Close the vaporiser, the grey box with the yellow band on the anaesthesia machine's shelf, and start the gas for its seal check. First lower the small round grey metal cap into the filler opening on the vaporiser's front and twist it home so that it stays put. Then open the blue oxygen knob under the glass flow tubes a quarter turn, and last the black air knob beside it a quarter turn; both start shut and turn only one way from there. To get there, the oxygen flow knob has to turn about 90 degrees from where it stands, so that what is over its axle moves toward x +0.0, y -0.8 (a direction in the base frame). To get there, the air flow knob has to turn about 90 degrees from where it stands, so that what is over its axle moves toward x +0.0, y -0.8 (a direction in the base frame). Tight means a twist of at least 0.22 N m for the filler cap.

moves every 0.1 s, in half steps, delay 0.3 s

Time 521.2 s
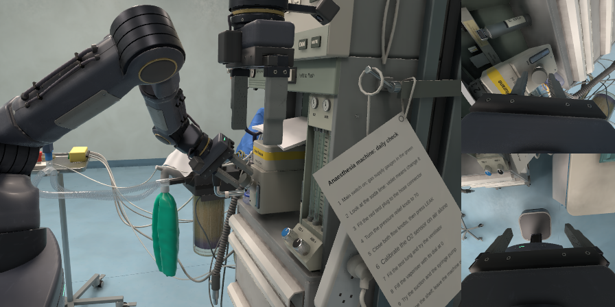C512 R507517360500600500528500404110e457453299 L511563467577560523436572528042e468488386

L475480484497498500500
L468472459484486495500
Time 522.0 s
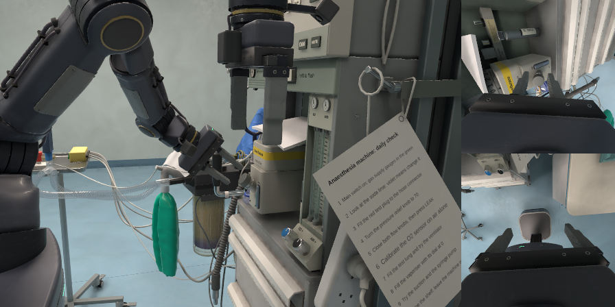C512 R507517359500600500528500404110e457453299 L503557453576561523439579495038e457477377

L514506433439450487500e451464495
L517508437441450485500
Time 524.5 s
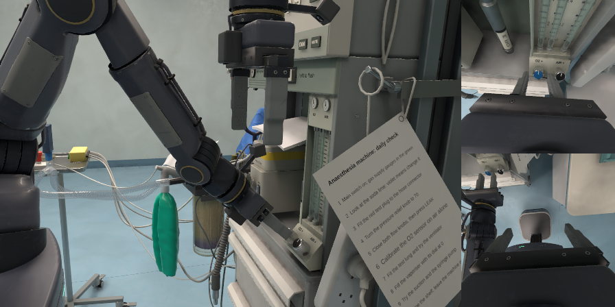C512 R507518359500600500528500404110e457453299 L528575415572566522528501404038e450472372

Le507504502
hold
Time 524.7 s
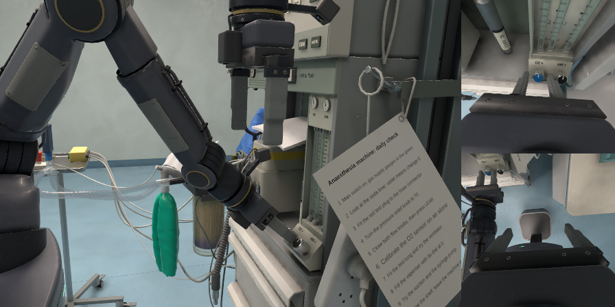C512 R507518359500600500528500404110e457454299 L531577415572566522528501404038e453475372

hold
L497500500500500500462
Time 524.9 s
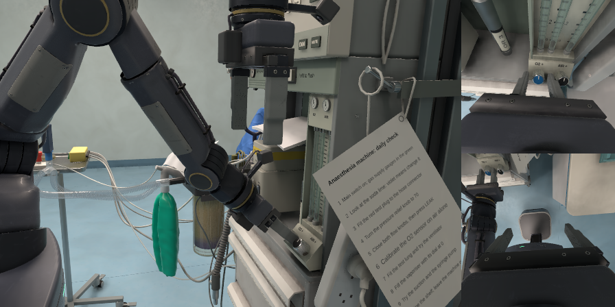C512 R507517359500600500528500404110e457453299 L532578416572566522528501404038e454476373

hold
hold
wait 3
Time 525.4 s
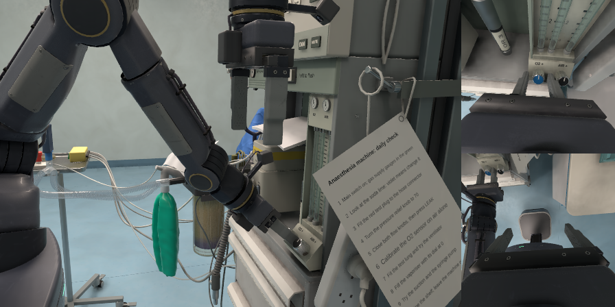C512 R507517359500600500528500404110e457453299 L532578416572566522528501404038e454476373

L498498501503502500500
L498498501518518507500
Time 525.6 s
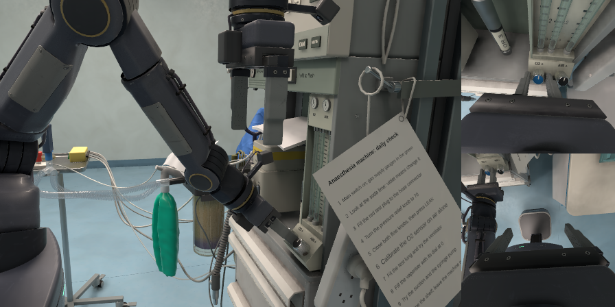C512 R507517359500600500528500404110e457453299 L532578415572566522528501404025e454476373

L498498501540536512500
L498498501559556517500e500526454
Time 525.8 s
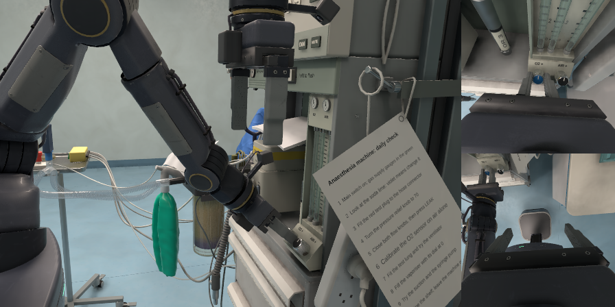C512 R507517359500600500528500404110e457453299 L532578415572566522528501404024e454476373

L498498501572566520500
L498498501578574523500
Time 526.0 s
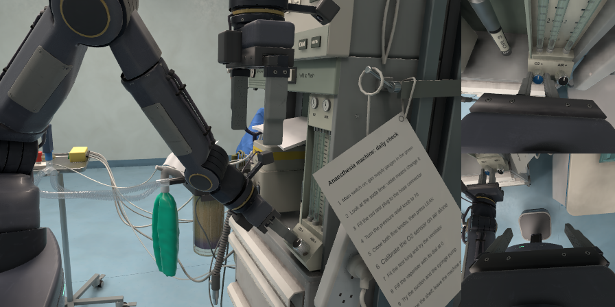C512 R507517359500600500528500404110e457453299 L532578415571567521524505403024e454476372

L498498501581574523500
L498498501577572521500
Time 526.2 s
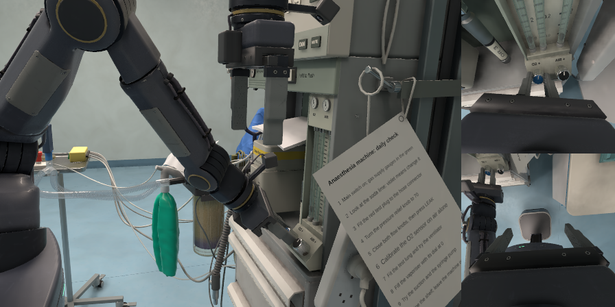C512 R507517359500600500528500404110e457453299 L532578415571567521505526404024e454478368

L498498501570564519500e499564437
L498498501558552516500
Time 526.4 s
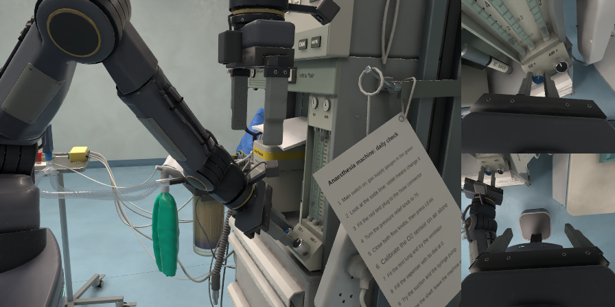C512 R507517359500600500528500404110e457453299 L532578415571567521478550417024e454483362

L497498500541536511500
L497498500522518506500
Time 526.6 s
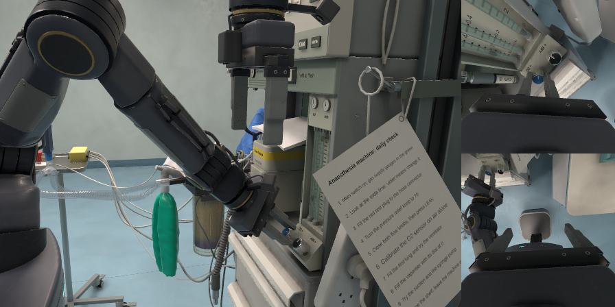C512 R507517359500600500528500404110e457453299 L532578416571567521454567442024e454488356

hold
hold
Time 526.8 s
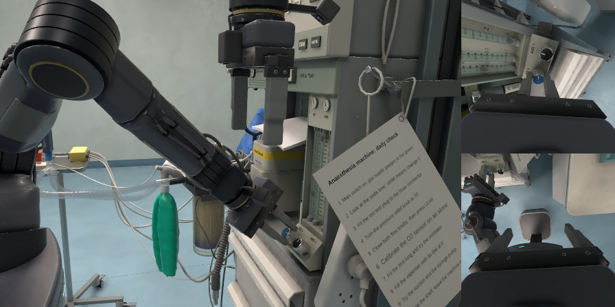C512 R507517359500600500528500404110e457453299 L532578416571567521440574469024e454493350

L497498500499500498514
hold
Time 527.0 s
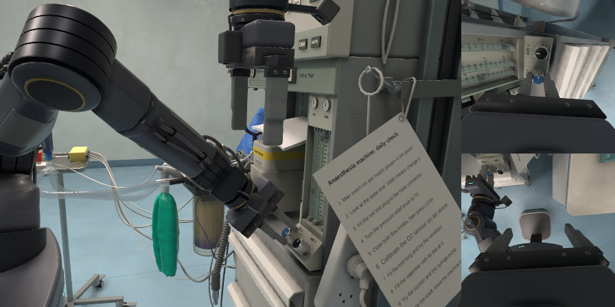C512 R507518359500600500528500404110e457453299 L532578416571567521436574481024e453496348

hold
hold
hold
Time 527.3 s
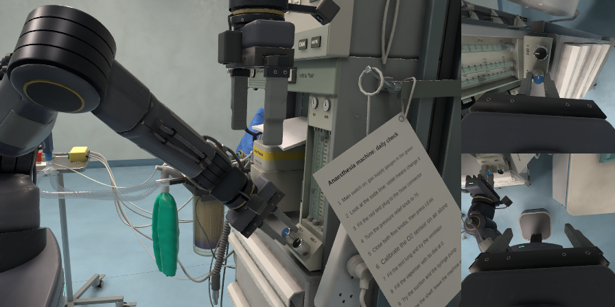C512 R507517359500600500528500404110e457453299 L532578416571567521436574481024e453496348

hold
hold
hold
